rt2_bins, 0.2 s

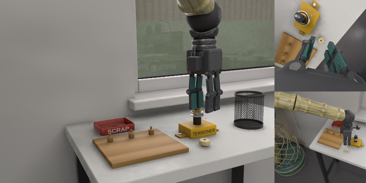R 732 -735 1051, 1 -1 -100, -48 -88 1, 41. Base. Camera -9 -852 1222, 91 38 -18, 38 -92 -4

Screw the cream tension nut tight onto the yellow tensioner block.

0 124 126 102 128 128 128 161 128 128 128
